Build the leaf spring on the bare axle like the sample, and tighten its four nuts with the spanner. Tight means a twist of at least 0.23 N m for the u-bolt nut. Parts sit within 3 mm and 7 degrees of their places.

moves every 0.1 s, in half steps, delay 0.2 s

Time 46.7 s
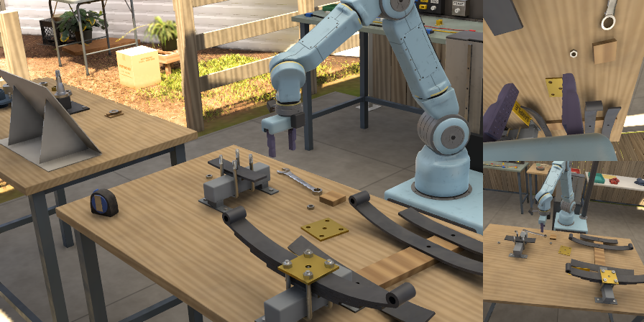C522 R526666675500600499579500562056e589577706

R589498442
R587498443500502498500
R589500441500502498500
R587500441500502500500
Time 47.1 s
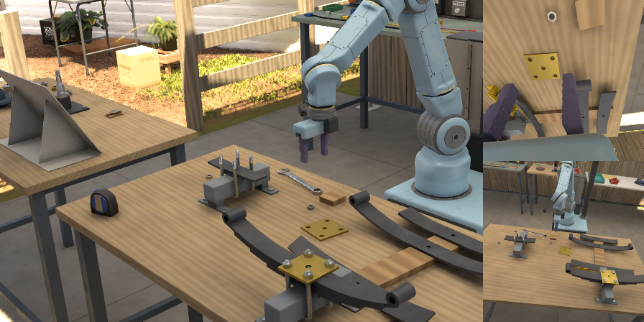C522 R545666662501600499580500561056e600574704

R589500442500502500500
R589500442
R587498443500502500500
R589500441
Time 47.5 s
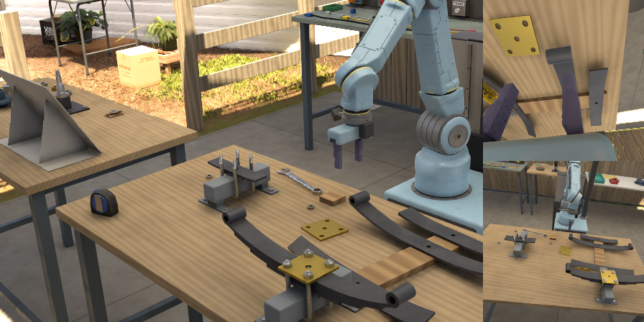C522 R564666649500600500580500560056e608572703

R589500441500502498500
R589500442500502498500
R589500442500502500500
R587500443500502500500
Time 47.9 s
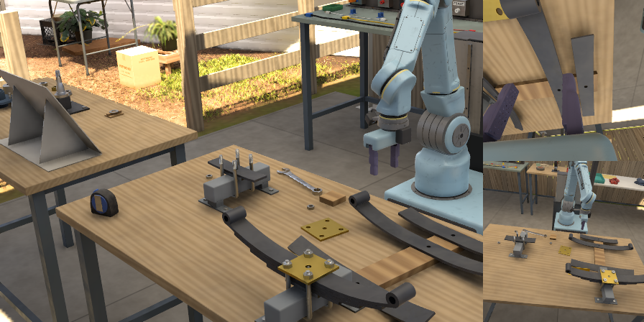C522 R581666638500600500581500558056e612572701

R585502443500502498500
R584504446500502498500
R575518452500502500500
R562532459500502500500
